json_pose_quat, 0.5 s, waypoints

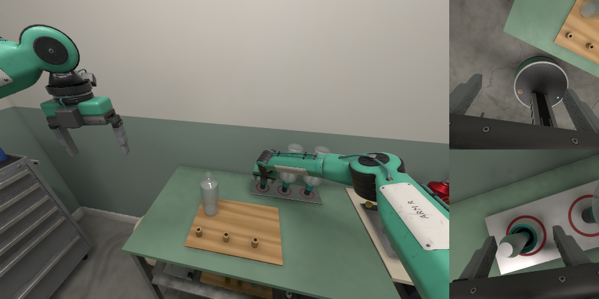R 820 -255 77, 41 -16 -90, -39 -92 -1, 76. L 514 274 479, 0 0 -100, 0 -100 0, 110. Base. Camera 146 -5 705, 84 -5 -54, -6 -100 0
{"right": {"position": [0.820, -0.255, 0.077], "rotation": [0.039, 0.954, -0.195, 0.223], "gripper": 0.076}, "left": {"position": [0.514, 0.274, 0.479], "rotation": [0.000, 1.000, 0.000, -0.001], "gripper": 0.110}, "base": [0.000, 0.000, 0.000]}

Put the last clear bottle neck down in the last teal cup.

{"right": {"position": [0.818, -0.255, 0.088], "rotation": [0.039, 0.955, -0.196, 0.221], "gripper": 0.094}}
